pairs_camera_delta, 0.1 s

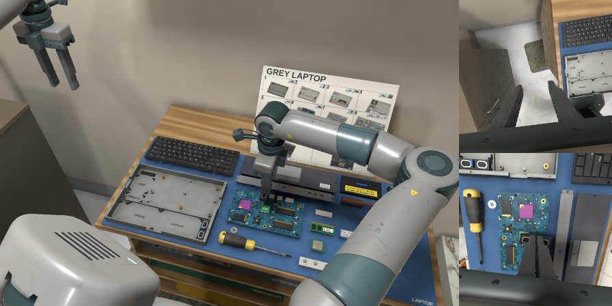R 105 102 999, 1 70 72, 36 -67 65, 3. L -451 -192 944, 1 70 71, 96 19 -20, 52. Base. Camera 1696, 0 -70 -72

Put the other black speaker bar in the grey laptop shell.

R: position x=-75 y=+6 z=+0 rotation rx=-0.5 ry=-0.9 rz=-0.5 grip=-3 | L: position x=+0 y=+0 z=+0 | base forward=+0 left=+0 turn_left=+0.0
